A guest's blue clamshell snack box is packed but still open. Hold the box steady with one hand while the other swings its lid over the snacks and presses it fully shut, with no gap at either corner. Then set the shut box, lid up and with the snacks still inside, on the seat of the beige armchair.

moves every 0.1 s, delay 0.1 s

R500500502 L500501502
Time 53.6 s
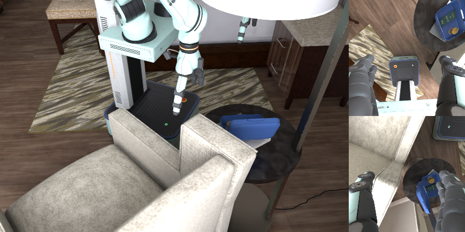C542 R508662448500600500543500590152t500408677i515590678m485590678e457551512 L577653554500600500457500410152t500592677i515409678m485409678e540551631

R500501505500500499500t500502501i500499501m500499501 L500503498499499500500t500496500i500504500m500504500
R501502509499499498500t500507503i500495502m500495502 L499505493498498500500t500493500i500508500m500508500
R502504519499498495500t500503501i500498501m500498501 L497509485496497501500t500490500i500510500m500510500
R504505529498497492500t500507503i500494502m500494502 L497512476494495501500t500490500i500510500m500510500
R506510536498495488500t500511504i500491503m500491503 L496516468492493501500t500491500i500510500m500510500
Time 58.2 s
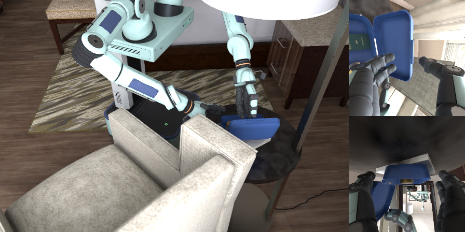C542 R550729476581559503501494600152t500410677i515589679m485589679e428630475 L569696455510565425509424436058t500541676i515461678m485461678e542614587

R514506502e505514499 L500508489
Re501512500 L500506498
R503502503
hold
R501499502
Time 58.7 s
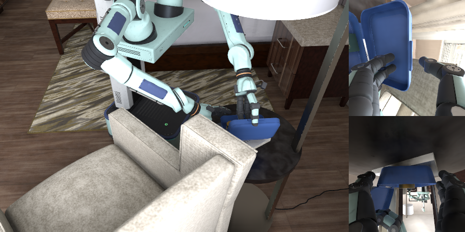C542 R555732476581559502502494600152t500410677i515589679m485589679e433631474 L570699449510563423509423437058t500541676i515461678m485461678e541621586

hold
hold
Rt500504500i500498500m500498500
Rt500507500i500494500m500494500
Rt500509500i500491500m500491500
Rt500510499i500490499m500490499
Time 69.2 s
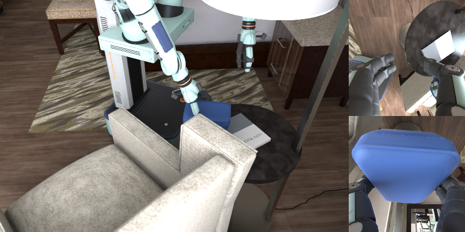C542 R526714480549586490519500598126t500423677i515569678m485574678e457572493 L580695542501597474505474404058t500541677i515461678m485461678e551566621

R446499507501510500500
R446499506501509500500
R446500503500510500500
R447500499500510500500
R448500494500510500500
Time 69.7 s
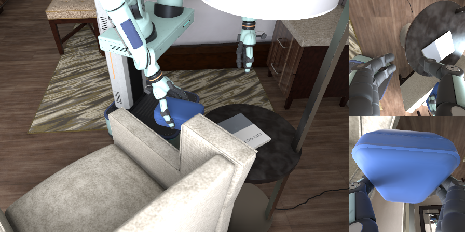C542 R496713481547586481537500593126t500423677i515569678m485574678e437568497 L580695542501597474505474404058t500541677i515461678m485461678e551566621

R450501489500510501500e453507509
R451502484500510501500e455509509
R452502478500510500500
R454503474500510500500
R456503470500510500500
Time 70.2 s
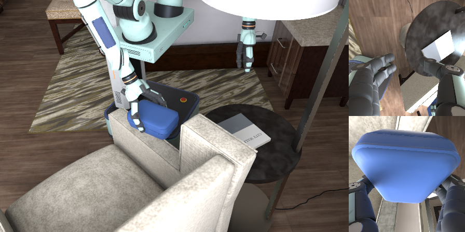C542 R469714473543587474554499584126t500423677i515569678m485574678e417567503 L580694542501597474505474404058t500541677i515461678m485461678e551566621

R459503467499510500500
R461503464499510501500
R463504463500510501500
R463504462500509500500
R462504462499509500500
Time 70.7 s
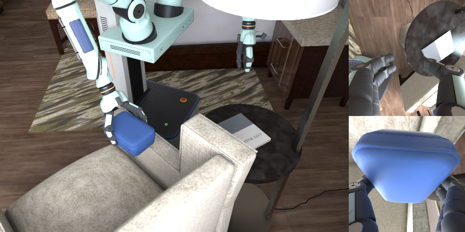C542 R447715453537587467568500573126t500423677i515569678m485574678e401572508 L580695542501597474505474404058t500541677i515461678m485461678e551566621

R462506462499509500500
R466511463499509501500
R466518465498509501500
R470526468498508501500
R474535473498506501500
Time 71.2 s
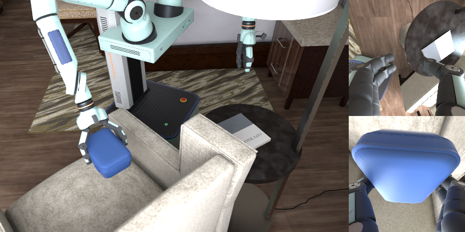C542 R425722430530587460580500560126t500423677i515569678m485574678e383590509 L580695542501597474505474404058t500541677i515461678m485461678e551566621

R482543480498504502500
R489550488498503502500
R496554494497502502500
R500556498497500503500
R503553500
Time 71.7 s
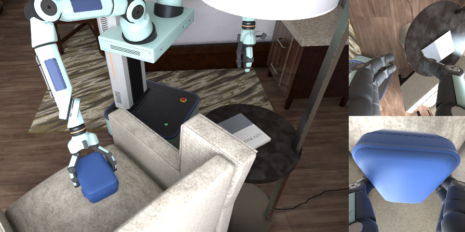C542 R415747420526586456583504555126t500423677i515569678m485574678e385611497 L580694542502597474505474404058t500541677i515461678m485461678e551566621

R504548501498500503500e504556487
R503539502e502551492
R504528502e502540495
R502517503e501531498 Le492504488
hold
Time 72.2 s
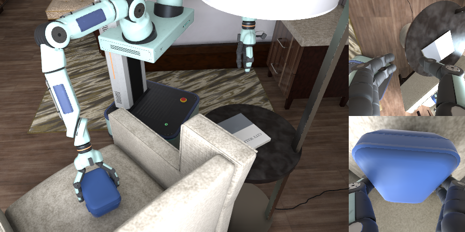C542 R415768420524586454583507555126t500423677i515569678m485574678e389627492 L580694542501597474505474404058t500541677i515461678m485461678e551566621

R503500503
hold
hold
hold
hold
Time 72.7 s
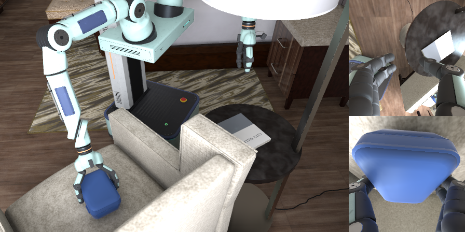C542 R415769419523586454583507555126t500423677i515569678m485574678e389627492 L580694542501597474505474404058t500541677i515461678m485461678e551566621

R505499502
R506498502
hold
R504499503
hold
hold
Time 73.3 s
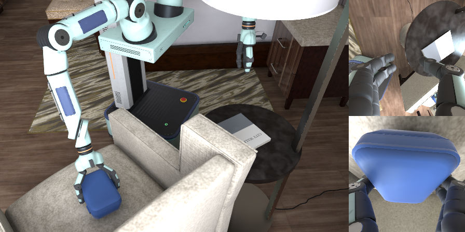C542 R416769419523586454583507555126t500423677i515569678m485574678e390626491 L580695542501597474505474404058t500541677i515461678m485461678e551566621

R503501503
R503503503
R504505503
R504505503
R504504503
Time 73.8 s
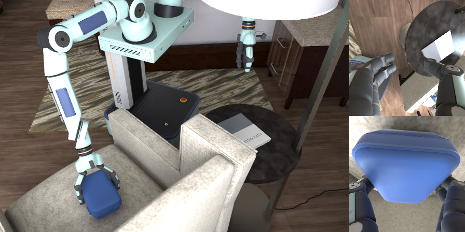C542 R416771419523586454583507555126t500423677i515569678m485574678e390629491 L580695542501597474505474404058t500541677i515461678m485461678e551566621

R503504503
R504505503
R504505503
R504504503
R503504503
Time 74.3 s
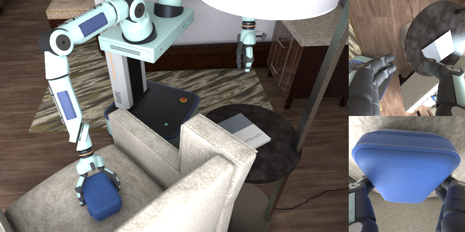C542 R416773419523586454583507555126t500423677i515569678m485574678e390631491 L580694542501597474505474404058t500541677i515461678m485461678e551566621

R504498503
hold
hold
hold
hold
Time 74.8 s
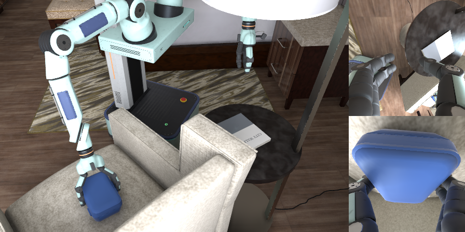C542 R416773419523586454583507555126t500423677i515569678m485574678e391631491 L580695542501597474505474404058t500541677i515461678m485461678e551566621

hold
R503500503
R503501503
hold
L500501501
hold
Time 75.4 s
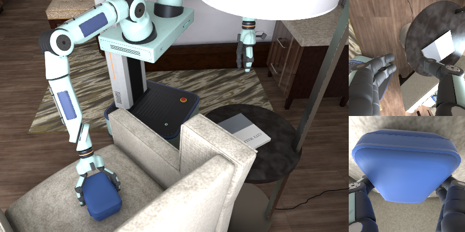C542 R415773419523586454583508555126t500423677i515569678m485574678e390631491 L580694542501597474505474404058t500541677i515461678m485461678e551566621

hold
R505501503t500517502i500489502m500485502
R505500503t500499500i500500501m500500501
Rm500501500
R504499503i500500501
R504498503t500501500i500499500m500501500
